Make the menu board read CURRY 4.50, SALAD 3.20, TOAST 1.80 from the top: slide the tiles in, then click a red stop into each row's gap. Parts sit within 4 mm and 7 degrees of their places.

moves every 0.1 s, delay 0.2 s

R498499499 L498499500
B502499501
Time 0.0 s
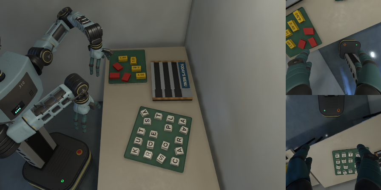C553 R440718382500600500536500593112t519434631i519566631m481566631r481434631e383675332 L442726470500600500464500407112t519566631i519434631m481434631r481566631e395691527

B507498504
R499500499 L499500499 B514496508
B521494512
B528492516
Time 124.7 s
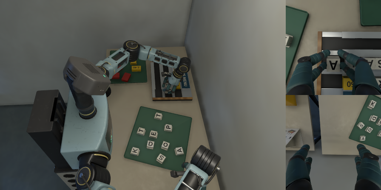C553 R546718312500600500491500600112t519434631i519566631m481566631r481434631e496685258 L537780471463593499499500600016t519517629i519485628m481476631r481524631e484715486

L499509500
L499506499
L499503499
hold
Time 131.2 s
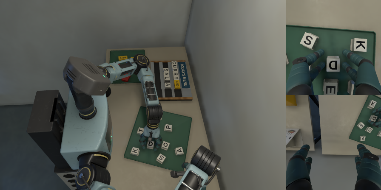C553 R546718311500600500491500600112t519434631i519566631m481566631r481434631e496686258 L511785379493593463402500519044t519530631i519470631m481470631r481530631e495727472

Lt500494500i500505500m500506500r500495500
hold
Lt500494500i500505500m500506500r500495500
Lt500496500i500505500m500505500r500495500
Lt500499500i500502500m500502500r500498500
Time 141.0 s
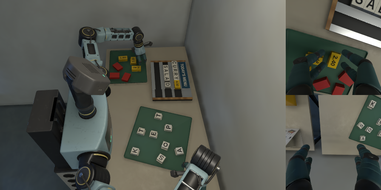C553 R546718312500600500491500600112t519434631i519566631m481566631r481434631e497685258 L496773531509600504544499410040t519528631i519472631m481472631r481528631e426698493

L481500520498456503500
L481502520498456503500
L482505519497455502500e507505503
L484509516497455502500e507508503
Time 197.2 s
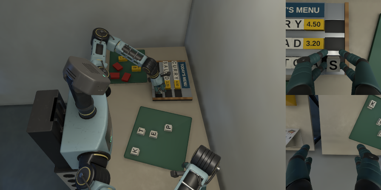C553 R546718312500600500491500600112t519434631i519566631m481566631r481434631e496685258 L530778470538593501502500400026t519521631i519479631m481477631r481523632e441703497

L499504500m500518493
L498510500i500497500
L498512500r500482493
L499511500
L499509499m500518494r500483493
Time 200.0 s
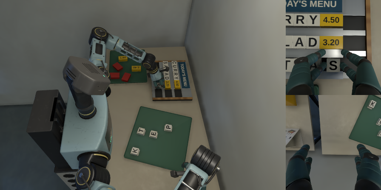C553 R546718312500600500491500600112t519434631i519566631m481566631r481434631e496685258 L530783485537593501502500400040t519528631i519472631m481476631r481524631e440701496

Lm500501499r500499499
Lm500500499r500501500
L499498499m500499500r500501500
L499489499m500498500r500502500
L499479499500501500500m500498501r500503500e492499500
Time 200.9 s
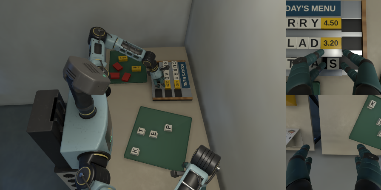C553 R546718312500600500491500600112t519434631i519566631m481566631r481434631e496685258 L529777484538593499497500400044t519530631i519470631m481472631r481528631e437700496

L487492471500542500500r500501500
L485495466499545500500
L483497462499546500500
L482499461499546500500
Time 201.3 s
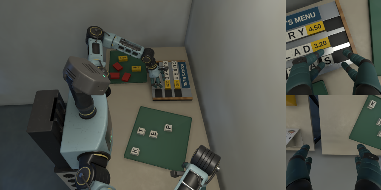C553 R546718312500600500491500600112t519434631i519566631m481566631r481434631e497686258 L525773475533593482451501413044t519530631i519470631m481470631r481530631e435699495

L483499460500546500500
L483500460500545500500
L483500460500545500500
L483500460499545501500
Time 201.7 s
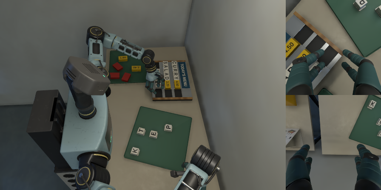C553 R546718312500600500491500600112t519434631i519566631m481566631r481434631e497686258 L520773463521593470417501444044t519530631i519470631m481470631r481530631e437700496

L483500460499546501500
L483500460499546501500
L483499459500545500500
L483499459500545500500
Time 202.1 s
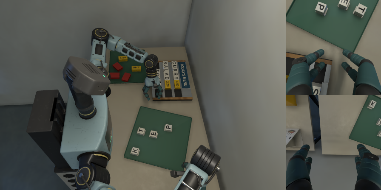C553 R546718312500600500491500600112t519434631i519566631m481566631r481434631e497686258 L514773447499593463400500502044t519530631i519470631m481470631r481530631e445705497

L483499459500545500500
L483499459500545500500e543520492
L483500460500544500500e544521489
L482500460500545500500e546522485
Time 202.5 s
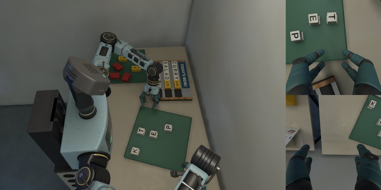C553 R546718312500600500491500600112t519434631i519566631m481566631r481434631e496686258 L508773435483593467412500547044t519530631i519470631m481470631r481530631e457713496

L482500459500545501500e550522480
L482499459500545501500e551523475
L483501458500544500500e552522469
L482503459500544500500
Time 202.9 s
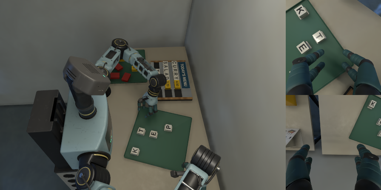C553 R546718312500600500491500600112t519434631i519566631m481566631r481434631e496685258 L502773420467593483454500589044t519530631i519470631m481470631r481530631e474720490

L484505463500545500500
L485507469500544500500
L489508477499536500500
L492508484499526500500e521503477
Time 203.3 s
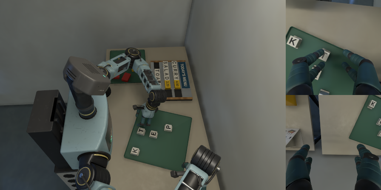C553 R546718311500600500491500600112t519434631i519566631m481566631r481434631e496685258 L497774409463593500499499600044t519530631i519470631m481470631r481530631e490727477

L495505492499514500500e512498488
hold
L499501500
L499500501500500500500
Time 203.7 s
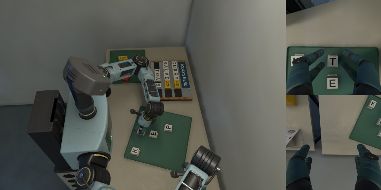C553 R546718311500600500491500600112t519434631i519566631m481566631r481434631e496685258 L495777403464593511528500596044t519530631i519470631m481470631r481530631e495728471

hold
hold
L499507500
L499514500
L499520500
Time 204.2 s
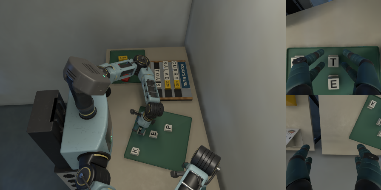C553 R546718311500600500491500600112t519434631i519566631m481566631r481434631e496685258 L495777403464593511529500596044t519530631i519470631m481470631r481530631e495728471

L499520501
L499516501
L499511501
hold
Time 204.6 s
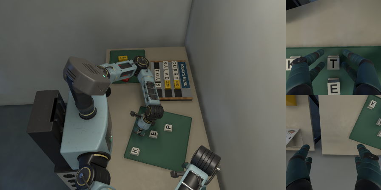C553 R546718311500600500491500600112t519434631i519566631m481566631r481434631e496685258 L495784403464593511528500596044t519530631i519470631m481470631r481530631e495730471

hold
hold
hold
hold
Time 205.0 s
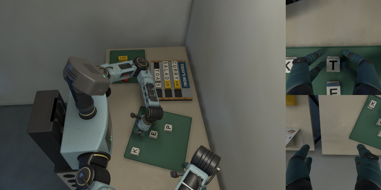C553 R546718311500600500491500600112t519434631i519566631m481566631r481434631e496685258 L495785404464593511528500596044t519530631i519470631m481470631r481530631e494731471

hold
L499500501
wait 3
Lt500495500i500505500m500505500r500495500
hold
Lt500495500i500505500r500495500
Lt500495500i500505500m500505500r500494500
Lt500496500i500505500m500505500
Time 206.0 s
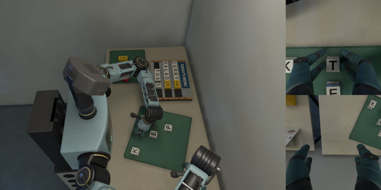C553 R546718311500600500491500600112t519434631i519566631m481566631r481434631e496685258 L495785404464593511528500596035t519525631i519474631m481474631r481526631e494731471

Lt500499500i500502500m500501500r500498500
Lt500497499i500505499m500506499r500493498
Lt500495498i500508497m500510497r500489496
L499494500
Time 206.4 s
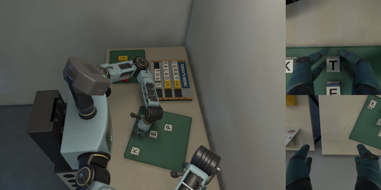C553 R546718311500600500491500600112t519434631i519566631m481566631r481434631e496685258 L495785404464593511528500596028t519522631i519478631m481475631r481524632e494731471

L499484501r500490497
L500476503500496500500
L502473506500489500500i500501500
L505476511500478500500
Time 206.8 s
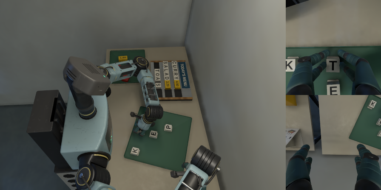C553 R546718311500600500491500600112t519434631i519566631m481566631r481434631e496685258 L495781404464593510528500596016t519517629i519485628m481475631r481523631e494729472

L508481517500468500500
L510487524500460500500
L513491529500456500500
L515495532500455501500
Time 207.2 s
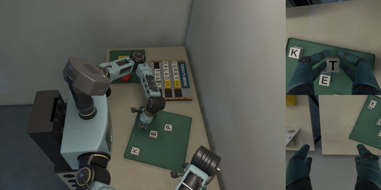C553 R546718311500600500491500600112t519434631i519566631m481566631r481434631e496686258 L498774410463593496489500599016t519517629i519486629m481475631r481523631e488725480

L516498534500455500500
L516499534500455500500
L516500534500455500500
L516499534500456500500
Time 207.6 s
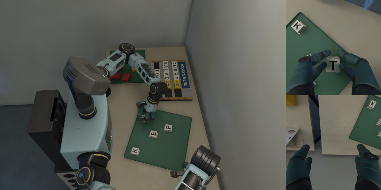C553 R546718312500600500491500600112t519434631i519566631m481566631r481434631e496686258 L503773419469593479445500583016t519517629i519486629m481475631r481523631e472720490

L515500534500456500500
L515499534501455500500
L515500533501455500500
L515499533501455500500
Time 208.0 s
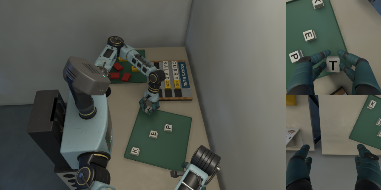C553 R546718312500600500491500600112t519434631i519566631m481566631r481434631e496686258 L509773431483593466410500544016t519517629i519486629m481475631r481523631e458713496

L515499532500455499500
L515499533500455499500
L515499532500455499500
L515499532500456500500
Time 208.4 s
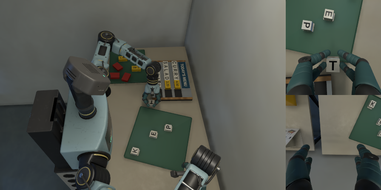C553 R546718312500600500491500600112t519434631i519566631m481566631r481434631e496686258 L515773442503593463400500492016t519517629i519486629m481475631r481523631e446706497

L515499531500456500500
L515500531500455500500e485494499
L515500531501455500500
L516500531501455499500
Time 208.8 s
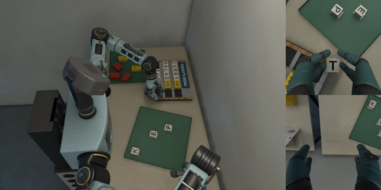C553 R546718312500600500491500600112t519434631i519566631m481566631r481434631e496686258 L520773453521593469418499442016t519517629i519486629m481475631r481523631e440702496

L516502531501455499500
L515504529500455499500
L512507525500455500500
L510509519500460500500
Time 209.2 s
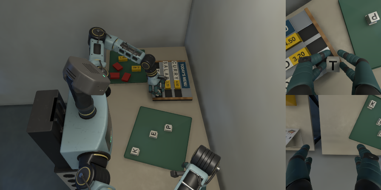C553 R546718312500600500491500600112t519434631i519566631m481566631r481434631e497686258 L527774465535593486465499406016t519517629i519486629m481475631r481523631e438701496

L507510513501468500500
L504508508501479500500
L501505504
hold
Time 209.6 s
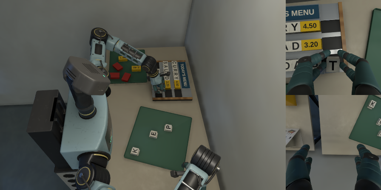C553 R546718312500600500491500600112t519434631i519566631m481566631r481434631e497686258 L530777470537593500500500400016t519517629i519486629m481475631r481523631e441703497

hold
hold
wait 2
L499499499
hold
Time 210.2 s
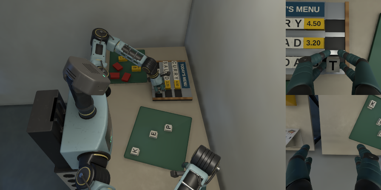C553 R546718312500600500491500600112t519434631i519566631m481566631r481434631e496686258 L530777470537593501502500400016t519517629i519486629m481475631r481523631e441703497

L499499499
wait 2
L500505499500498500500
L501510499
L500513499500498500500
L500511499
L499509499
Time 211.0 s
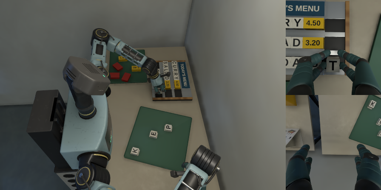C553 R546718312500600500491500600112t519434631i519566631m481566631r481434631e496686258 L530780470537593501504500400016t519517629i519486629m481475631r481523631e442704497

L499506499
L499504500
hold
hold
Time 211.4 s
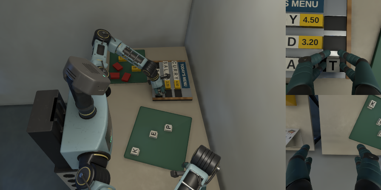C553 R546718312500600500491500600112t519434631i519566631m481566631r481434631e496686258 L530783470537593501504500400016t519517629i519486629m481475631r481523631e443705497

hold
L499500506
L499500513
L498500525
